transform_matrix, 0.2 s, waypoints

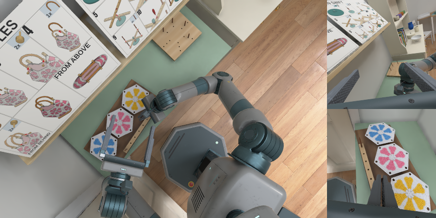R 492 -77 115, 27 51 -82, 88 -47 0, 4. L 465 -63 479, 35 -89 -29, -92 -27 -27, 128. Camera 382 -136 1201, 3 -4 -100, -84 -54 -1
right matrix: 0.384 0.884 0.266 0.492 0.721 -0.468 0.511 -0.077 0.576 -0.004 -0.817 0.115; gripper: 0.004
left matrix: -0.166 -0.924 0.346 0.465 -0.365 -0.268 -0.892 -0.063 0.916 -0.274 -0.293 0.479; gripper: 0.128

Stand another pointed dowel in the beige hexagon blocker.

right matrix: 0.605 0.674 0.424 0.508 0.550 -0.738 0.390 -0.197 0.576 -0.003 -0.817 0.115; gripper: 0.000
left matrix: -0.166 -0.923 0.346 0.465 -0.365 -0.269 -0.892 -0.062 0.916 -0.275 -0.292 0.479
